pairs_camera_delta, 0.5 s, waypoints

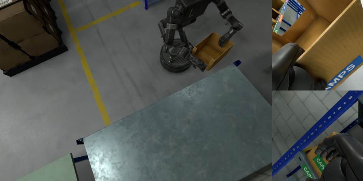R 572 -206 1274, 43 56 71, 75 22 -62, 53, tips 15 13 124, 21 81 125, 4 81 125, -13 82 122, -27 97 106. L 904 -498 1521, 7 48 87, 86 -47 18, 0, tips 16 -26 123, 22 -42 123, 5 -39 120, -12 -47 122, -28 -65 109. Base. Camera 2123, -12 -33 -94

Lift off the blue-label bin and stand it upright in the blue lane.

R: position x=+14 y=-132 z=+72 rotation rx=-3.3 ry=-18.9 rz=-30.6 grip=+1 thumb thumb_x=+0 thumb_y=+0 thumb_z=+1 index index_x=+0 index_y=+0 index_z=+0 middle middle_x=+0 middle_y=+0 middle_z=+0 ring ring_x=+0 ring_y=+0 ring_z=+0 little little_x=+0 little_y=-4 little_z=+2 | L: position x=-1 y=+35 z=+12 rotation rx=+2.7 ry=+4.8 rz=+19.2 thumb thumb_x=+0 thumb_y=-26 thumb_z=-9 index index_x=-3 index_y=+9 index_z=-5 middle middle_x=+2 middle_y=+11 middle_z=-10 ring ring_x=+0 ring_y=+0 ring_z=+0 little little_x=+0 little_y=+0 little_z=+0 | base forward=+0 left=+0 turn_left=+0.0
